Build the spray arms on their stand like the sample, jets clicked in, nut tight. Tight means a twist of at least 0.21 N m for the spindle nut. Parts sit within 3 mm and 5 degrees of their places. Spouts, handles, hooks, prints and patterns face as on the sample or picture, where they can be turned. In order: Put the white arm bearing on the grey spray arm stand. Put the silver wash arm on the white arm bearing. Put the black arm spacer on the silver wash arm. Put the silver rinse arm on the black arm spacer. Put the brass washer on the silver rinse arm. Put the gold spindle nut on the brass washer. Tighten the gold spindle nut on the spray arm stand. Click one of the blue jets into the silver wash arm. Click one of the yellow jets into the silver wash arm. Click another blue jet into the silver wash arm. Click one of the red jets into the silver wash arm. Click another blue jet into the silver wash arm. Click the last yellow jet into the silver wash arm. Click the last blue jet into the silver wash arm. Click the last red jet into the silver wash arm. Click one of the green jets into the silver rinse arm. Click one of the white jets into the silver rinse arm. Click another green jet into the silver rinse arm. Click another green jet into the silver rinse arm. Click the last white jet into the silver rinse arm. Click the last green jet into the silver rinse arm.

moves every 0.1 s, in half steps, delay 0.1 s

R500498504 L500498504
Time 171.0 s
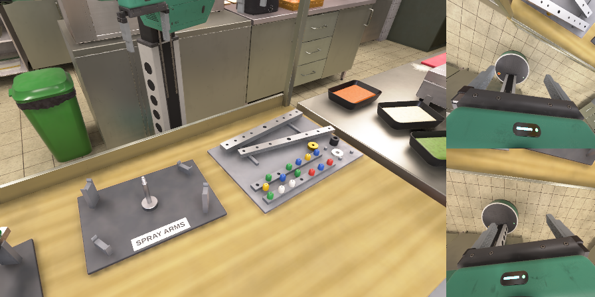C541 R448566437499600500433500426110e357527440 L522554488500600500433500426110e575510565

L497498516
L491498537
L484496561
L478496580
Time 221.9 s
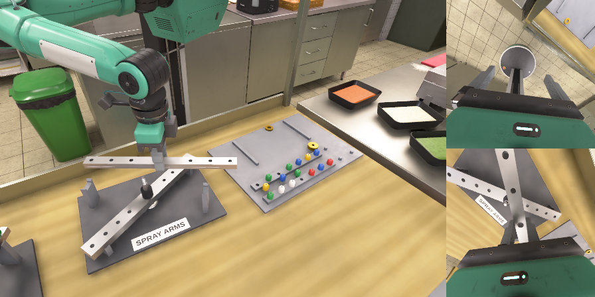C541 R460606358500600500502500600024e379540406 L534553505500600499444500417110e596507574

R466496481500504500500
R483498492
hold
hold
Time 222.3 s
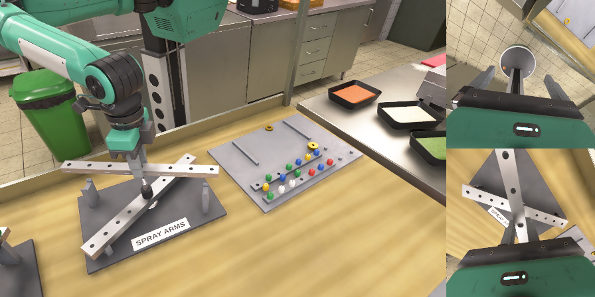C541 R453606354500600500505500600024e377540407 L534553505500600499444500417110e596507574

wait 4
R502496504
hold
hold
hold
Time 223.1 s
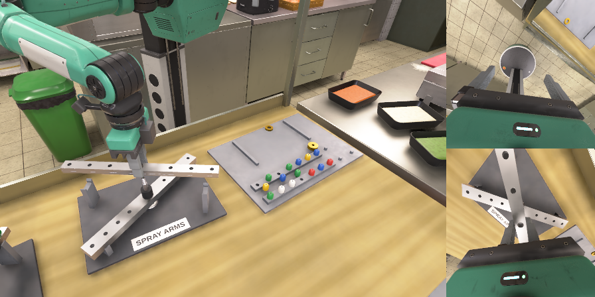C541 R454606354500600500505500600024e378540407 L534553505500600499444500417110e596507574

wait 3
R500512500
R500526498
R498532500
R498532502
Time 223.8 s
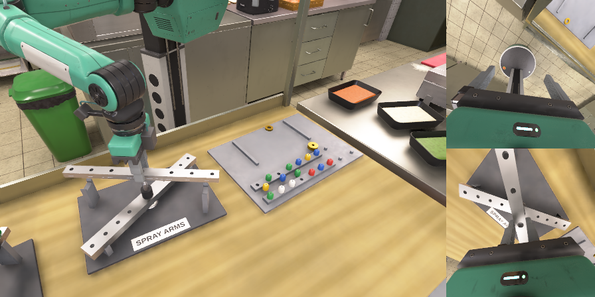C541 R454611354500600500505500600024e378540406 L534553505500600499444500417110e596507574

R500528504
R500522504
R500512502
hold
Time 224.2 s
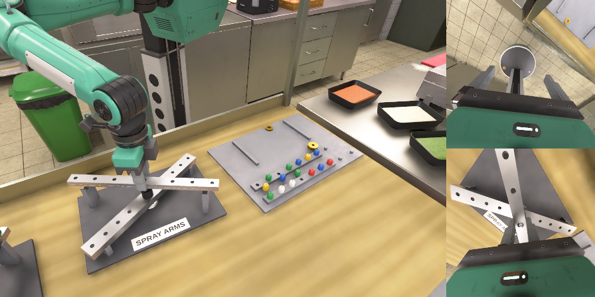C541 R454617354500600500505500600024e379541406 L534553505500600499444500417110e596507574

hold
hold
R500504504
R500510504
R500512502
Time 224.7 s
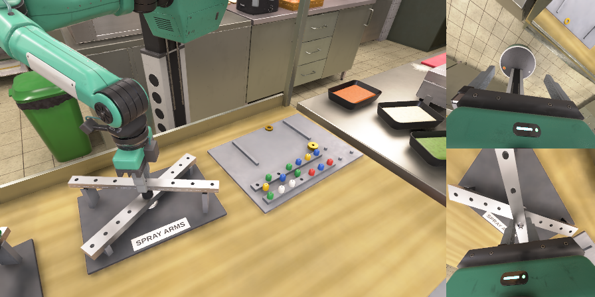C541 R454619354500600500505500600024e380541406 L534553505500600499444500417110e596507574

R500510502
hold
hold
hold
R498502504500500500512
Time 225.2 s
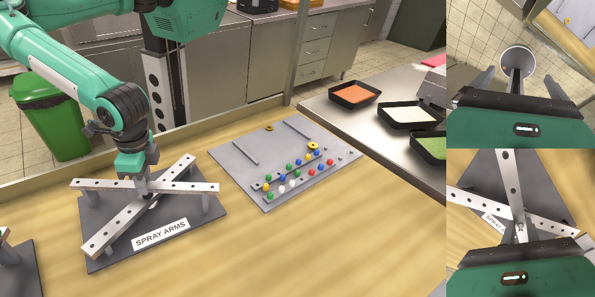C541 R454620354500600500505500600024e380541406 L534553505500600499444500417110e596507574

hold
hold
R500498502
R500484502
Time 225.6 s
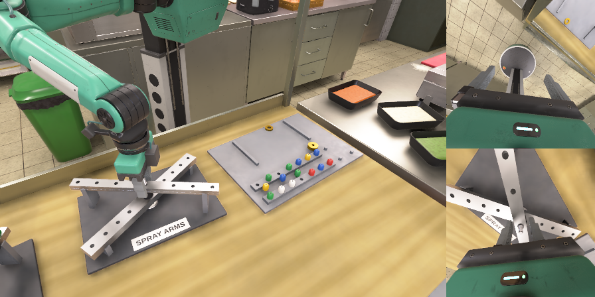C541 R453620354500600500505500600036e380541406 L534553505500600499444500417110e596507574

R500462504
R500446504
R500444504
R509458513
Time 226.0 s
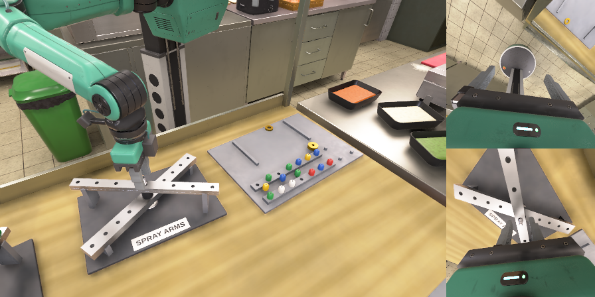C541 R454611354500600500505500600036e378540407 L534553505500600499444500417110e596507574

R526480526
R546496544500500500504
R563506562
R570510571
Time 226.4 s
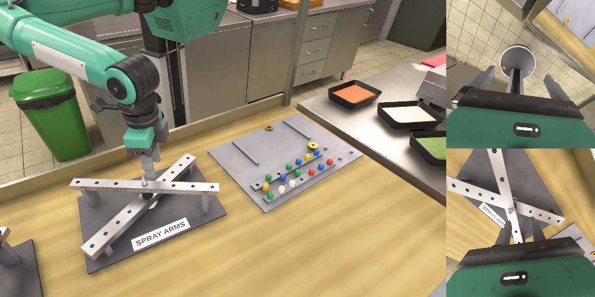C541 R463609363500600500505500600040e381541405 L534553505500600499444500417110e596507574

R572512573e538506475
R573514575e547504474
R574514573e553504473 Le498498498
R572514573
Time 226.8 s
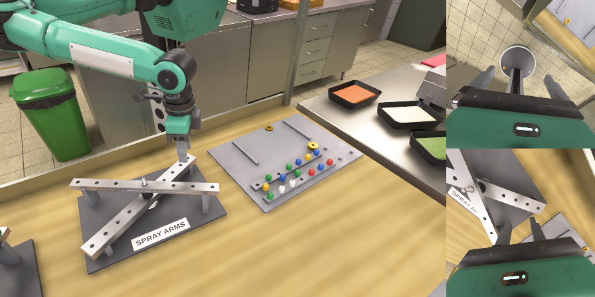C541 R479613378500600500505500600040e390542400 L534553505500600499444500417110e596507574

R572512573
R571516575
R572516573
R572516573
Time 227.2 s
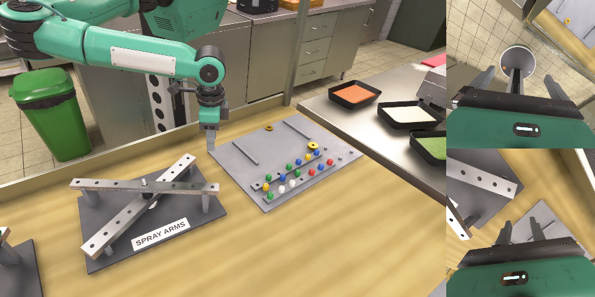C541 R495617394500600500505500600040e404545395 L534553505500600499444500417110e596507574

R572518573
R572518573e588516484
R572518573e591516488
R574516573e597518493
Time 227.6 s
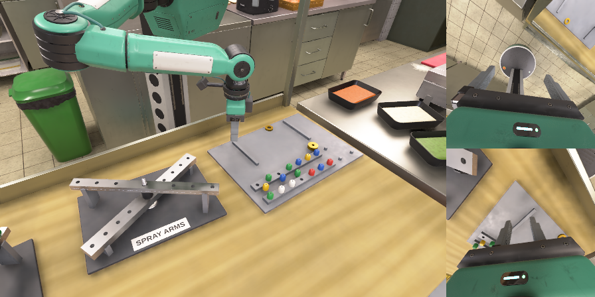C541 R512621409500600500505500600040e423548391 L534553505500600499444500417110e596506574

R572518571e597516497
R570520571e596522503
R570520571e596524509
R566522568
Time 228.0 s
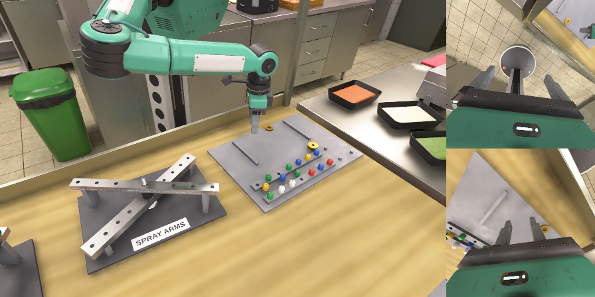C541 R528626425500600500505500600040e443553391 L534553505500600499444500417110e596506574

R559522562500500500500
R546518548
R531516533
R516512518
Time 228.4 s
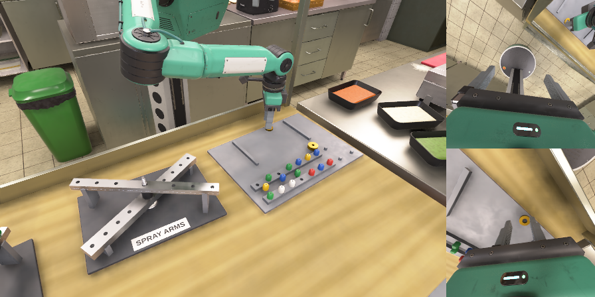C541 R538631435499600500505500600040e457557394 L534553505500600499444500417110e596506574

R505504509
hold
hold
hold
hold
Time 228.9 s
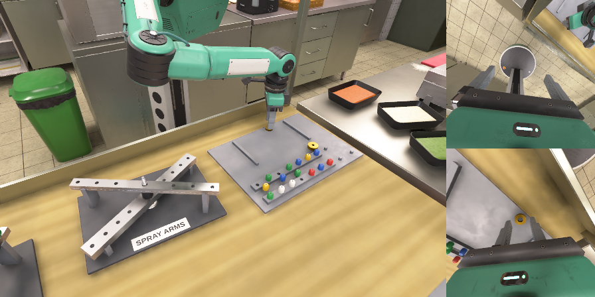C541 R539632436499600500505500600040e458558395 L534553505500600499444500417110e596506574

hold
R498498500
hold
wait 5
R500508502
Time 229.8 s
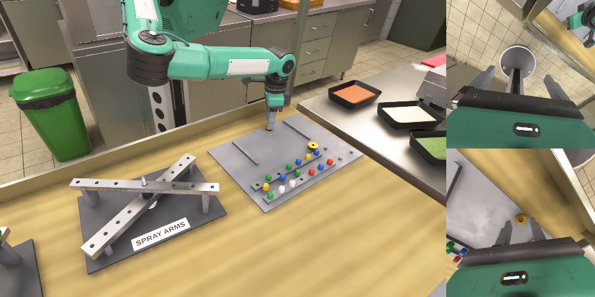C541 R539632436500600500505500600040e458557395 L534553505500600499444500417110e596506574

R500518502
R500518504
R500514504
R498508502
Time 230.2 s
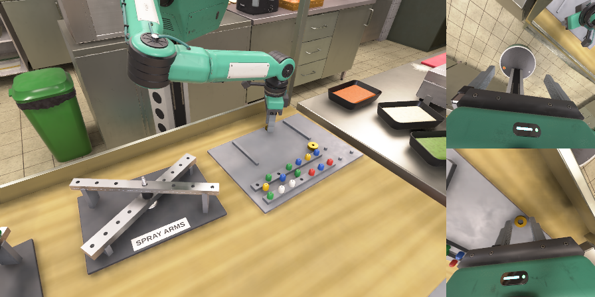C541 R539636436499600500505500600040e459559395 L534553505500600499444500417110e596506574

hold
hold
R500498502500500500460
hold
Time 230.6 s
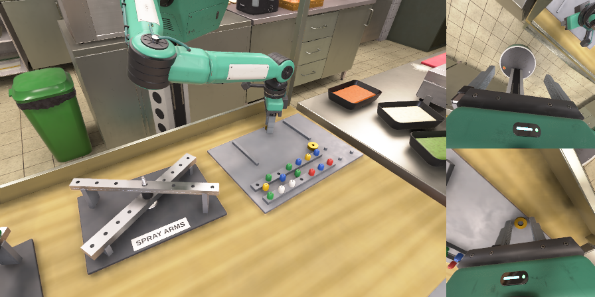C541 R539636436499600500505500600028e459560395 L534553505500600499444500417110e596506574

hold
hold
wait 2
R496482500
R489468493
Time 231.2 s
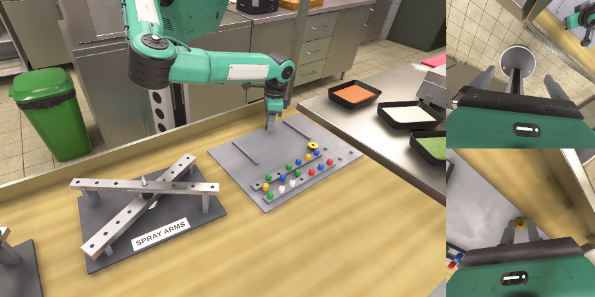C541 R539636436499600500505500600026e458559395 L534553505500600499444500417110e596506574

R472466477
R452472459
R437472444e427472483
R430470437
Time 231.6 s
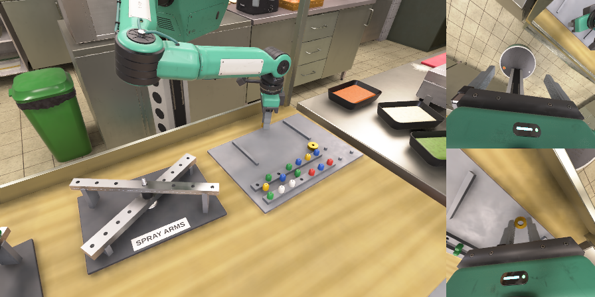C541 R532629429500600500505500600026e446554392 L534553505500600499444499417110e596506574

R428470435
R426472435500500500500
R428472435
R428474435
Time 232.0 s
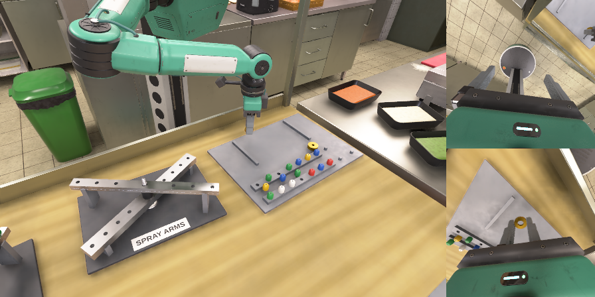C541 R515623414500600500505500600026e425549391 L534553505500600499444500417110e596506574

R426474435
R426474435
R428474437
R428474435
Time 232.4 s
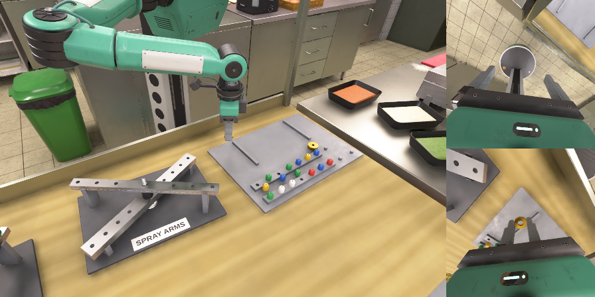C541 R499618399500600500505500600026e406545394 L534553505500600499444500417110e596506574

R428474435
R428476435
R426476435
R426476435
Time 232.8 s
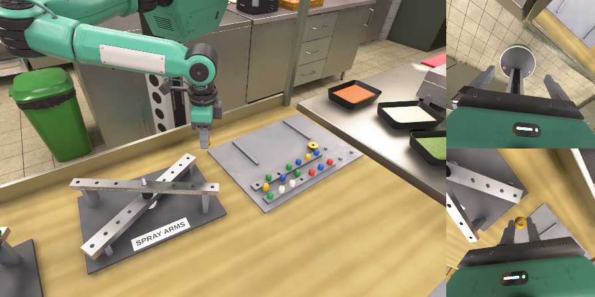C541 R483613384500600501505499600026e391542400 L534553505500600499444500417110e596506574

R428476435
R428476435
R426476435
R428478437
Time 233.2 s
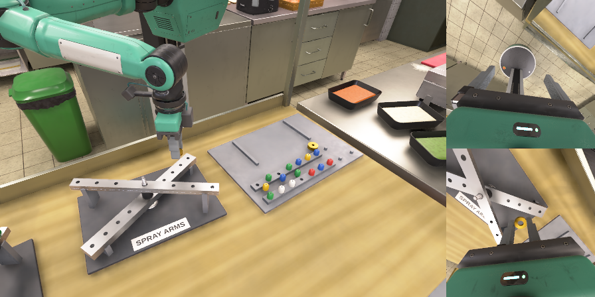C541 R467608369500600501505499600026e381540405 L534553505500600499444500417110e596507574

R435482442
R443486448
R457492464
R472496477
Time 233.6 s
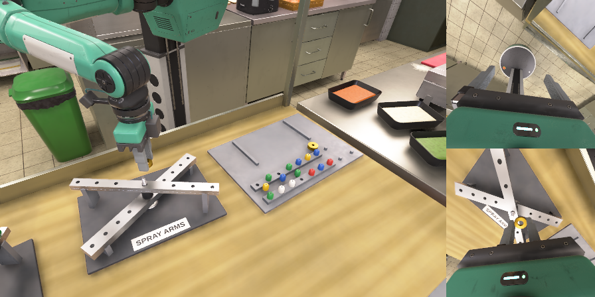C541 R453605356500600501505499600026e376539408 L534553505500600499444500417110e596507574

R487496491
hold
hold
hold
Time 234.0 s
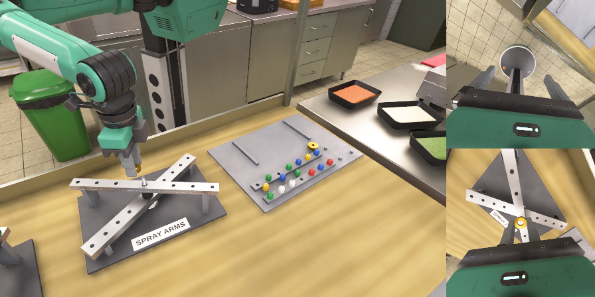C541 R450605354500600500505500600026e376539408 L534553505500600499444500417110e596507574

R500498502
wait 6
R500496504
hold
hold
R510510503
R520522504
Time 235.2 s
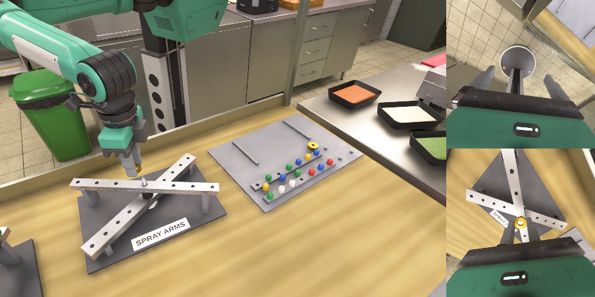C541 R451605354500600500505500600026e376539408 L534553505500600499444500417110e596507574

R518528504
R508528503
R502526502
R498526502
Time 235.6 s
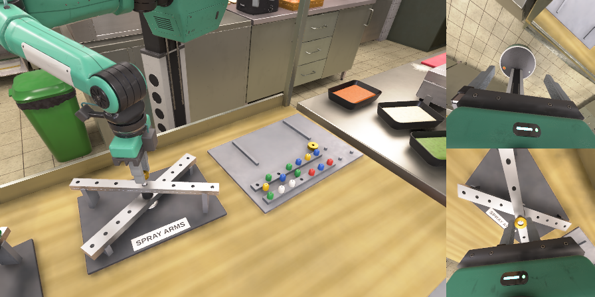C541 R454612354500600501505499600026e379540406 L534553505500600499444500417110e596507574

R498524502
R500518504
R502510504
hold
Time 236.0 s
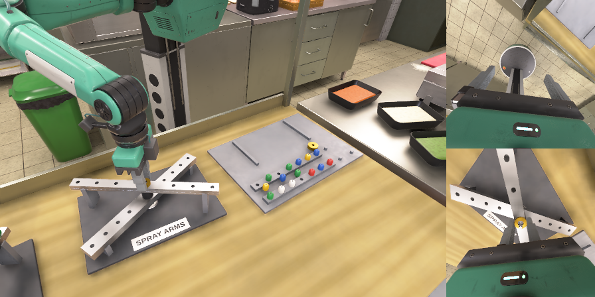C541 R454616354500600500505500600026e379540406 L534553505500600499444500417110e596507574

hold
hold
R500502504500500500514
hold
hold
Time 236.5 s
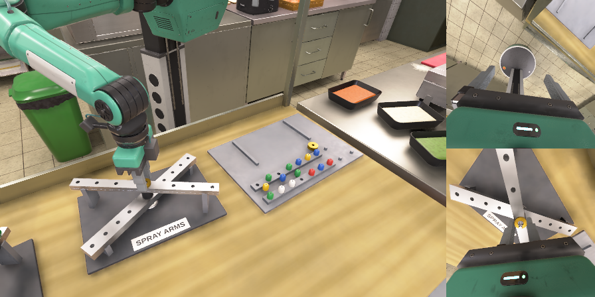C541 R454617354500600500505500600040e380540406 L534553505500600499444500417110e596507574

hold
R498484504
R498462504
R504454504
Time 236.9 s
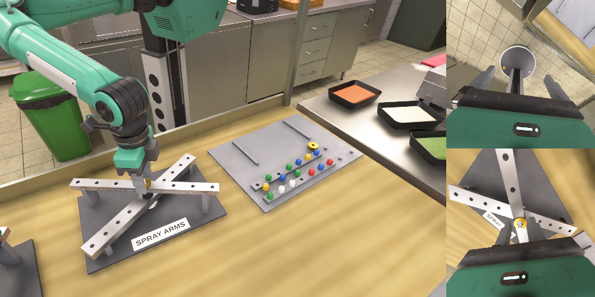C541 R454615354500600500505500600040e379540406 L534553505500600499444500417110e596507574

R511462507500502500500
R531476517500506500500
R556490529500510500500
R577500539500514500503
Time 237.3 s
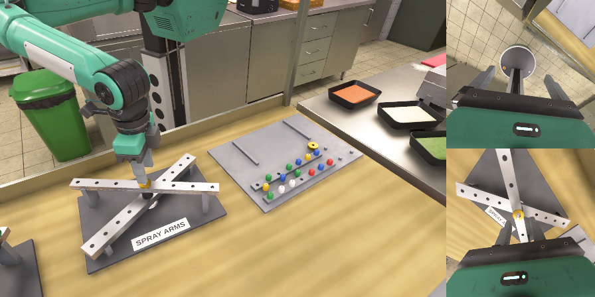C541 R459608356500600500508500600040e382540404 L534553505500600499444500417110e596507574

R588506544500518500500
R594508549500518500500
R594510549500518500500
R594510549500518498500
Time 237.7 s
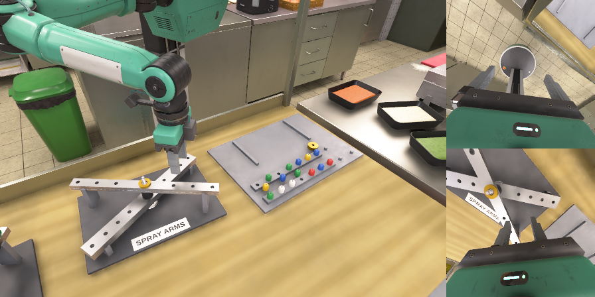C541 R478610366500600500521500598043e394544398 L534553505500600499444500417110e596507574

R594510549500518498500e575512473
R594510547500518500500e581514475
R594508547498518500500e582520480
R592512549500518500500e584522484
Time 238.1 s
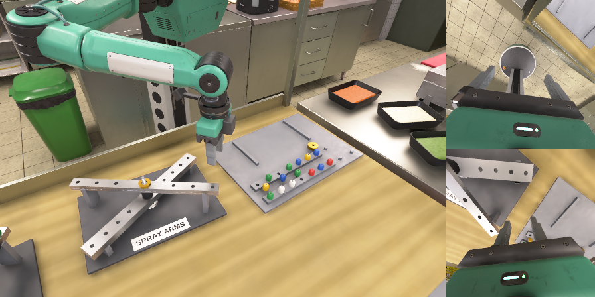C541 R499613375500600500535500594043e411548393 L534553505500600499444500417110e596506574

R592512549500518498500e590518486
R592514547500518500500e591516490
R594512547500518500500
R594512549498518500500
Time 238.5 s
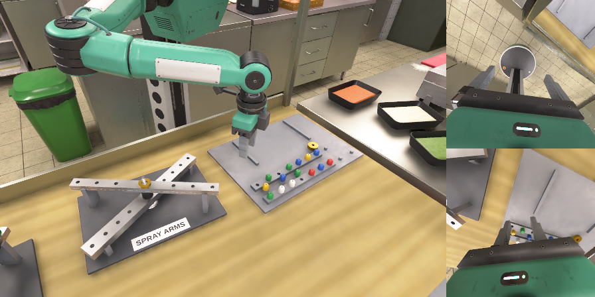C541 R520617385500600500548500588043e431551391 L534553505500600499444500417110e596506574

R592512549498518498500
R592512547500518498500
R592514547500518500500
R594516549500518500500
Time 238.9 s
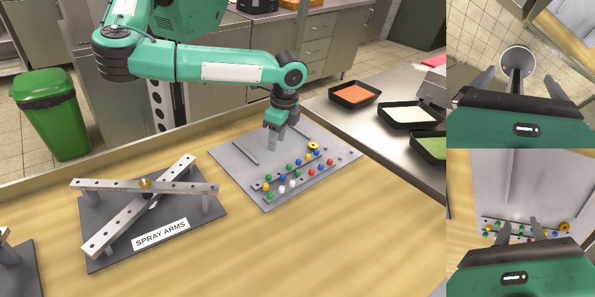C541 R541620395500600500560500580043e452556393 L534553505500600499444500417110e596506574

R594516549500518498500
R588514544498516498500
R577514539498514500500
R561514534500512500500
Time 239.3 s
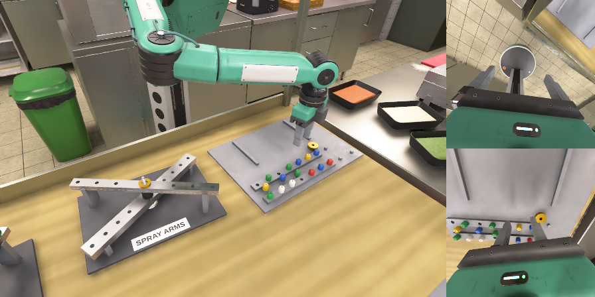C541 R564625406500600500570500571043e471559399 L534553505500600499444500417110e596506574

R542512524500508498500
R523508514500506498500
hold
R500498502
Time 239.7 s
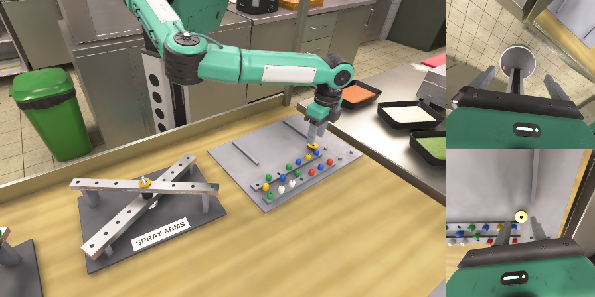C541 R570627409500600500574500568043e477561403 L534553505500600499444500417110e596506574

hold
hold
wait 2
R496498500
hold
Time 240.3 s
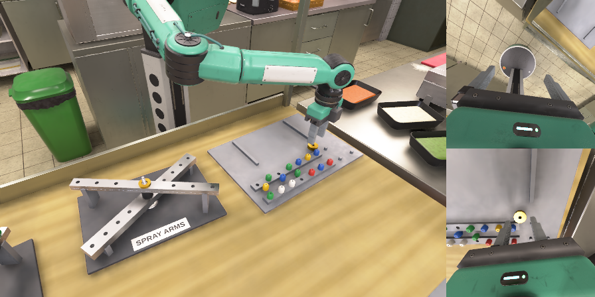C541 R570627409500600500574500568043e477561403 L534553505500600499444500417110e596506574

hold
R500498502
hold
hold
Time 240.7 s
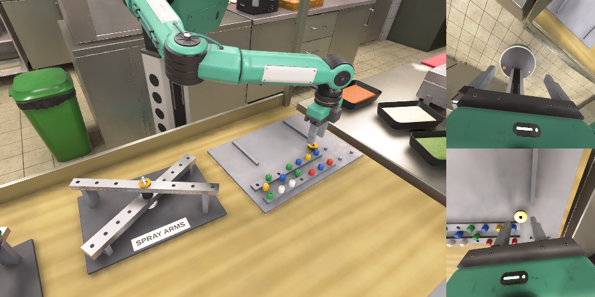C541 R570627409500600500574500568043e477561403 L534553505500600499444500417110e596506574

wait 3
R498516504
R498534504
R498538504
R500528502
